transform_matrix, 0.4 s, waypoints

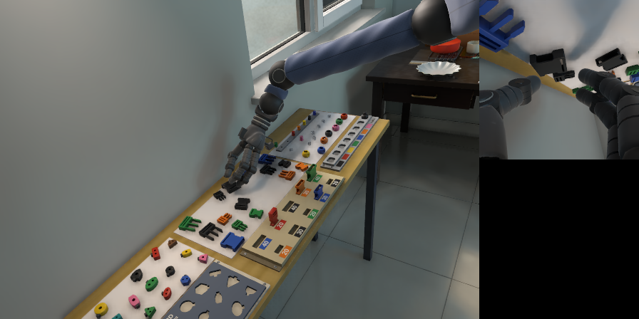R 922 -330 50, 26 66 -70, -84 52 18, 50, tips 0 -37 177, 15 35 178, -15 36 178. Base. Camera 304 387 691, 53 -66 -53, -83 -54 -16
matrix: -0.478 -0.838 0.263 0.922 -0.540 0.516 0.664 -0.330 -0.693 0.175 -0.700 0.050; gripper: 0.050; thumb: 0.000 -0.037 0.177; index: 0.015 0.035 0.178; middle: -0.015 0.036 0.178
base: 0.000 0.000 0.000

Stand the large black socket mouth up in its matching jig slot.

matrix: -0.439 -0.858 0.265 0.934 -0.534 0.487 0.692 -0.328 -0.723 0.162 -0.672 0.046
